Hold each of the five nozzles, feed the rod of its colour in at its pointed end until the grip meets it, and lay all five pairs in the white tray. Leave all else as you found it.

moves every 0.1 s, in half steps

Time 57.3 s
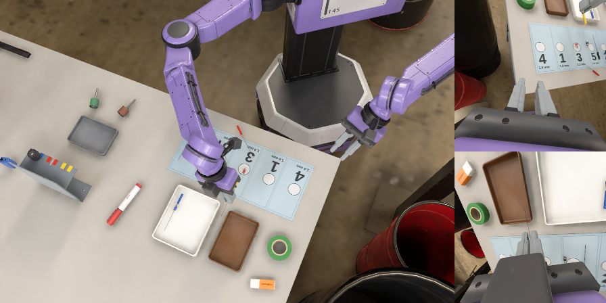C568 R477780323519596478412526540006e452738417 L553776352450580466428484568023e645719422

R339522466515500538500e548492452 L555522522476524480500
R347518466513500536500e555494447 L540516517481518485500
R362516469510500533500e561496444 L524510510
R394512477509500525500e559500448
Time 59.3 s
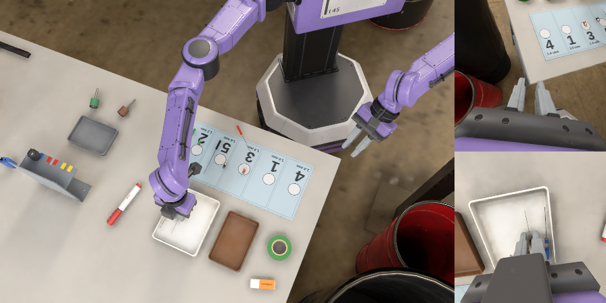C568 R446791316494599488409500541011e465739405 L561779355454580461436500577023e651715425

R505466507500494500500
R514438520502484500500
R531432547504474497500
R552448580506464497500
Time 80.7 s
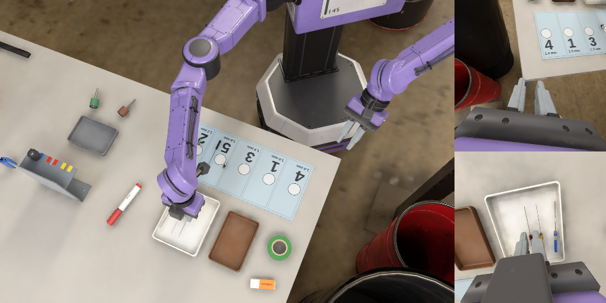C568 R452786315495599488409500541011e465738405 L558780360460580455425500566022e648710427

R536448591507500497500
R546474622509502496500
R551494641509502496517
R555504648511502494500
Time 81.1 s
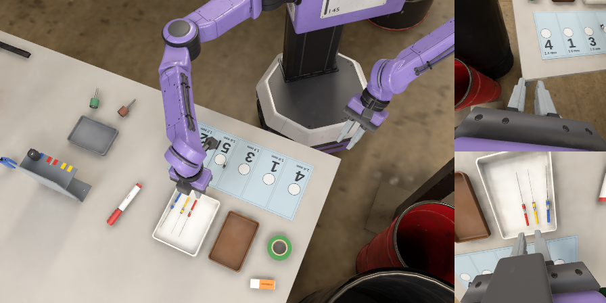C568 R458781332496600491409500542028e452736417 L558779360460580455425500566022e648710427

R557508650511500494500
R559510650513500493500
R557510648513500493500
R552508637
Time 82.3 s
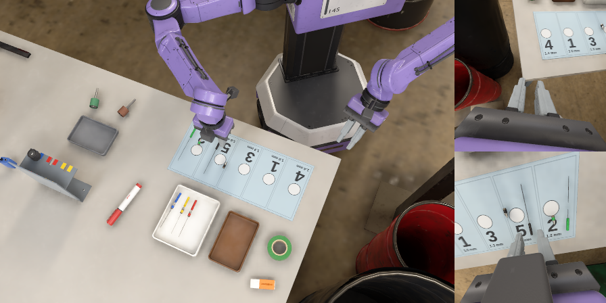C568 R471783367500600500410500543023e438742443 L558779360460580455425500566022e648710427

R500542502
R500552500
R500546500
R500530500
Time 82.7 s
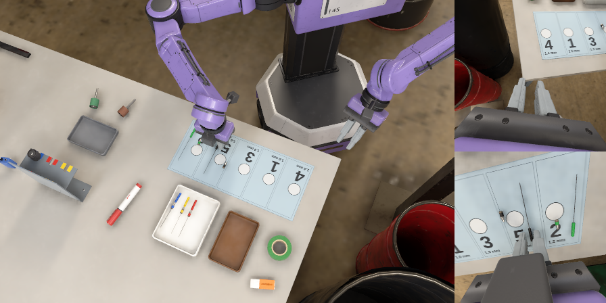C568 R471790367500600501409500542015e438743444 L558779360460580455425500566022e648710427

R500520502
hold
hold
hold
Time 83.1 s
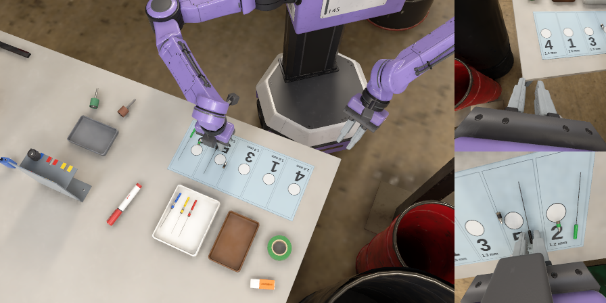C568 R471792367500600501409500542015e438743444 L558779360460580455425500566022e648710427

hold
R500500500500500500485
hold
hold
hold
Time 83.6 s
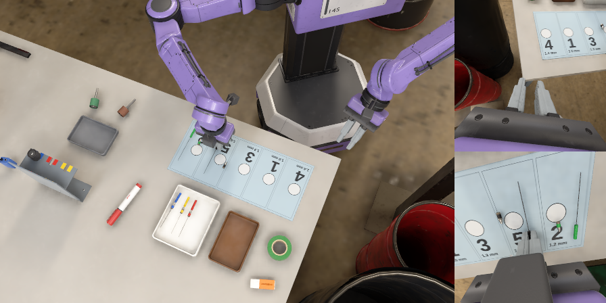C568 R471792367500600501409500542004e438743444 L558779360460580455425500566022e648710427

R509486496498502500500
R527460491498506500500
R559448481500512500500
R594456470500518500500
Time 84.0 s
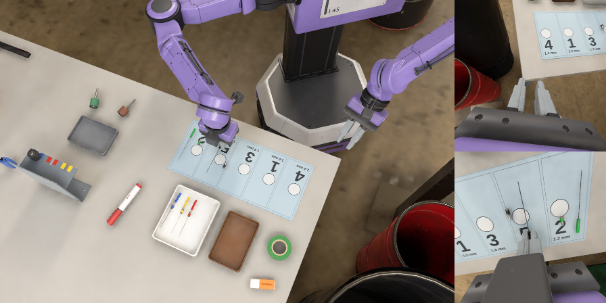C568 R476787366500600500411500545004e439742442 L558779360460580455425500566022e648710427

R623474462500522500500e536474410
R638488455500524500500e546476402
R644494454500526500500e556478398
R646496454500526498500e564478398
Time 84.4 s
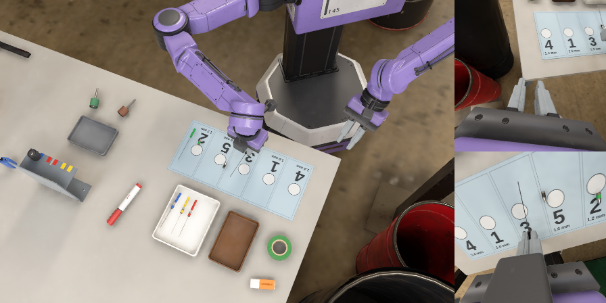C568 R496785359499600501417499556004e445738428 L558779360460580455425500566022e648710427

R648498454500526498500e574478398
R650498455498526498500
R640500457498524498500
R627500462498522500500
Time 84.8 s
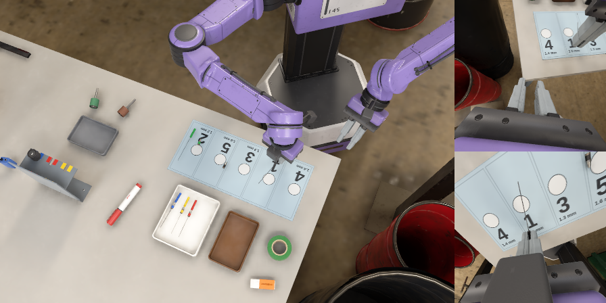C568 R515785353499600501424499565004e457734413 L558779360460580455425500566022e648710427

R598498469498518498500
hold
R529498490
hold
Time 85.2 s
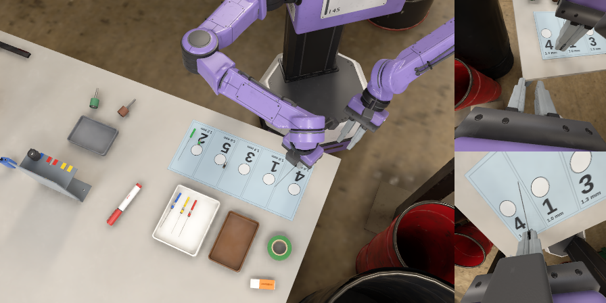C568 R527785349500600500430500571004e465732406 L558779360460580455425500566022e648710427

R502500500500500500500
hold
hold
R500520500
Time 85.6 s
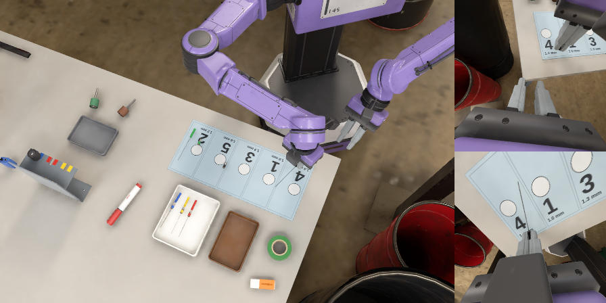C568 R527785349500600500430500571004e465732406 L558779360460580455425500566022e648710427

R500538500e498520498
R500548500
R500540500
R500526500
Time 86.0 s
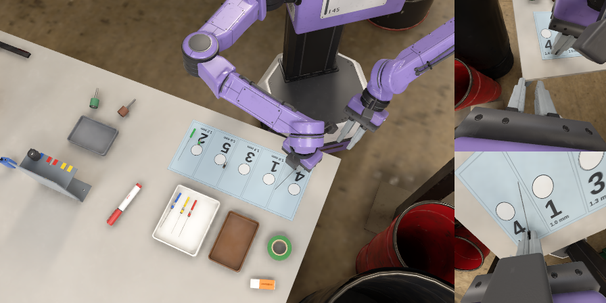C568 R527791349500600500430500571004e465734405 L558779360460580455425500566022e648710427

R500514502500500500510
hold
hold
hold
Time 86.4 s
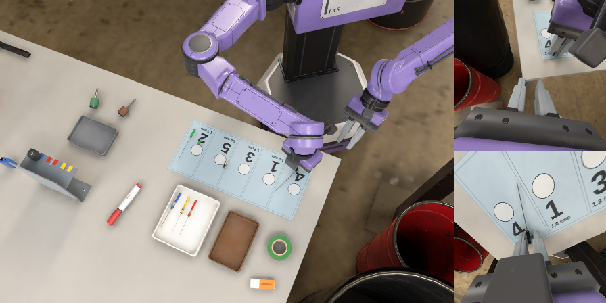C568 R527792349500600500429500571014e465735405 L558779360460580455425500566022e648710427

R498496498 L496500499500500500506
R485474499498496500500 L471502489500502500500
R465454498496492503508 L443502478
R431450499494488503500 L410504466500506500500
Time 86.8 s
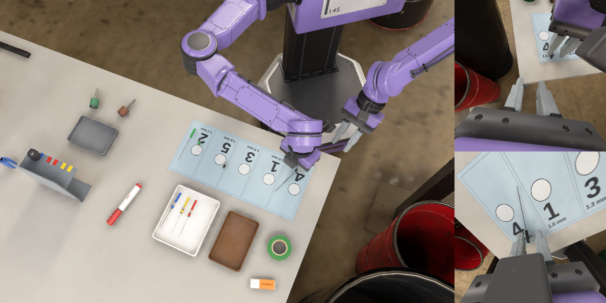C568 R525788349499600499428500569022e464734406 L554780358460580455426500567028e646711426

R398462499495484505500e446504547 L391506460500506500500
R374476500495482505500 L382508455500506500500
R363486498493480507500 L380506456500506500500
R359492498493478507500 L391504460498506500500
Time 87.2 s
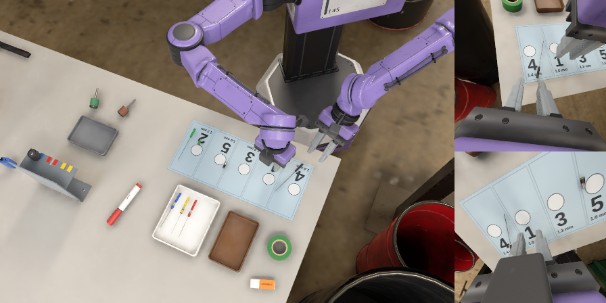C568 R507784349497600496422500562022e455735414 L536781352459580457428500569028e630717421

R359492498491478508500 L408504467498506500500
R361494498491478508500 L437502477
R363492498491480508500
R376494499493482505500
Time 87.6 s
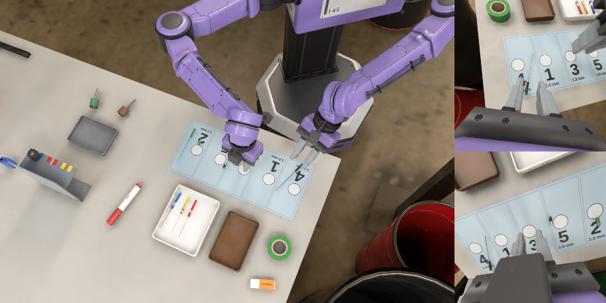C568 R486783348494599490415500553022e447737424 L526781348458580458430500571028e618723420

R394496500495484505500
R429496499
R459498500
R484498499498498502500
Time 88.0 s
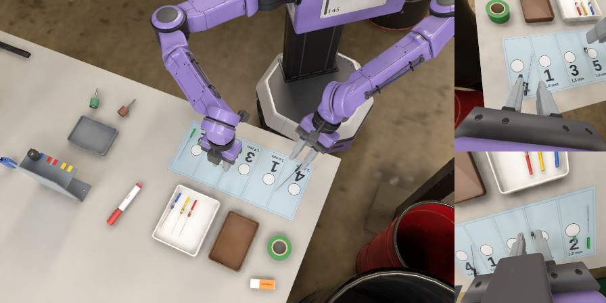C568 R475783348494599488412500548022e444738430 L526781348458580457429500571028e617724420

hold
hold
hold
R500522500500500500492 L502522498500502500487
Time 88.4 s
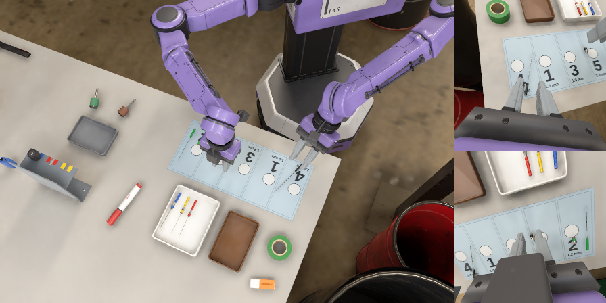C568 R474783348493599488412500548022e443738431 L526781348457580457429500571025e617724420

R500542500 L503542495500504500500
R500552500 L505552493
R500546500 L503546495
R500532502 L502532498
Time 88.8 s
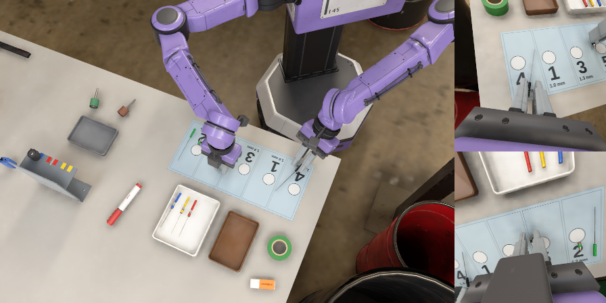C568 R474790348493599488412499548014e443739431 L527788347457580458431500572015e617727419

R502518502 L500518500
R500510502 L500510500
hold
hold
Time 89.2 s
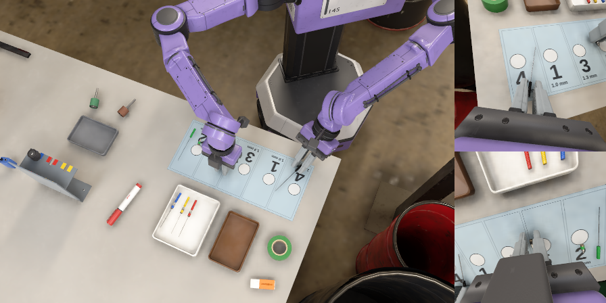C568 R474792348493599488412500548014e443740431 L527790347457580458431500572015e617729419

hold
R500500500500502500486 L500500502500500500485
hold
hold
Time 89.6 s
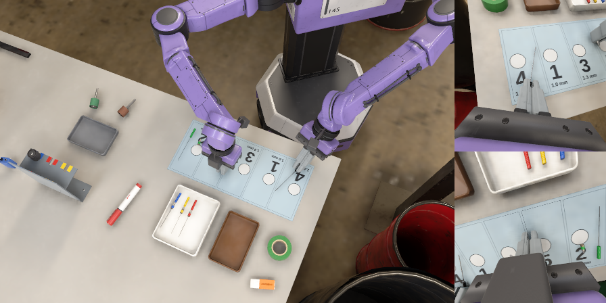C568 R474792348493599488413500549006e443740431 L527790347457580458431500572005e617729419

R502500500500500500500
R504494499 L500496500502500502500
R516472497497498493500 L503478504507494505500
R533448492493498485500 L506456509514490510500e513476504
R564438482487496474500 L514444520521482516500
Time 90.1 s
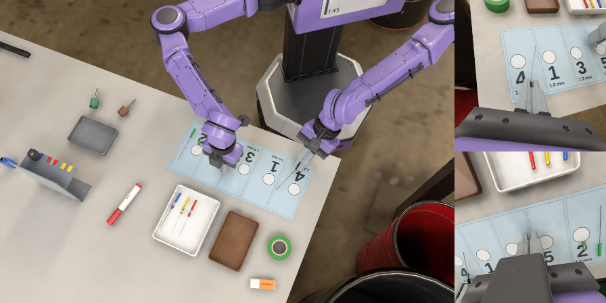C568 R476789348496599487412502548006e443739431 L527788348456580459429497571005e618728419

R592442472483496467500e504498489 L522444532529478523500
R616454466480496461500 L528452541532474529500
R629462461480494457500 L531458545531472533500
R633464460478494457500 L533462547529472537500
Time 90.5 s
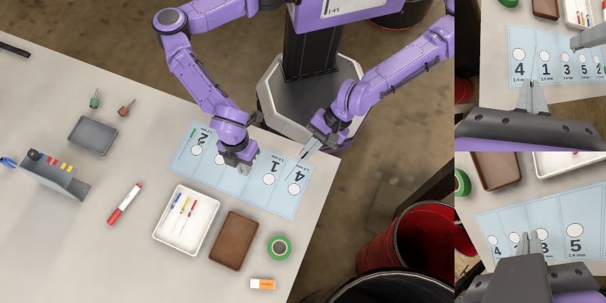C568 R493781342516596477414525544006e444739429 L531779354449579466422475558005e626723419

R633464460477494455500 L534462549528472538500
R633464462477496455500 L534462549524472540500
R631466463478496457500 L533462545520474541500
R620470465480496461500 L522468528516476540500
